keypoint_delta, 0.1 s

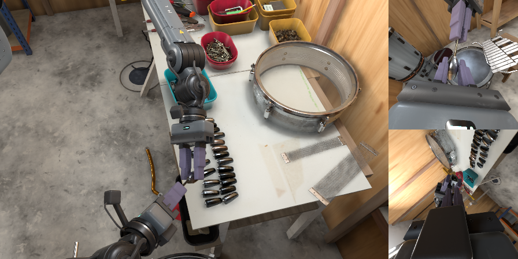R -39 626 265, 45 40 80, -54 83 -12, 8. L -6 655 319, 0 40 -92, -84 50 22, 26. Base. Camera 939, 0 83 56, 100 0 0

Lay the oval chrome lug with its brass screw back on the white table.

R500500500505493500496507498 L500500500522486494478512506
